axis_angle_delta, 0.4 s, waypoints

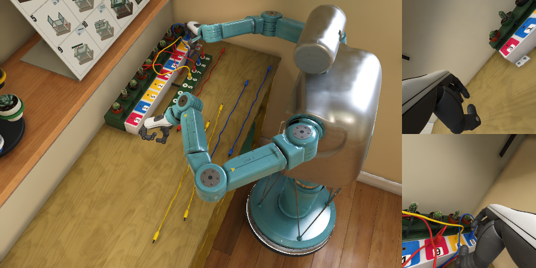R 689 -240 946, 37 -7 -93, 63 -72 31, 28, tips 16 17 107, 16 76 107, 6 44 74. L 576 321 952, 5 36 -93, -95 -27 -15, 8, tips 17 -30 105, 18 -63 107, 6 -43 74. Base. Camera 129 935 2035, 23 -54 -81, -92 -39 0

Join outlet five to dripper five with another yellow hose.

right position: -1.1 3.0 -0.3; rotation: -0.66 0.49 0.56 25.1; gripper: 2.8; thumb: 0.0 0.0 0.0; index: 0.0 0.1 0.0; middle: 0.0 0.0 0.0
left position: 1.2 3.1 -1.1; rotation: 0.84 0.52 -0.16 24.6; gripper: 1.1; thumb: 0.0 0.1 0.1; index: -0.1 -0.3 0.1; middle: 0.0 0.0 0.0
base: 0.0 0.0 0.0
